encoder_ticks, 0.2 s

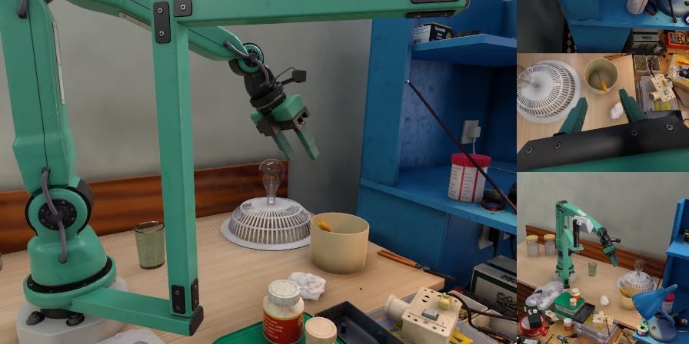R joints 52 -6 118 34 161, 275 -348 278, 35 -44 -83, -58 -80 18, 58. Camera -397 -440 396, 94 26 -23, 27 -96 0
2637,1982,3391,2430,3881,58

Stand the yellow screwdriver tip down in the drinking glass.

2638,2148,3281,2517,3829,49
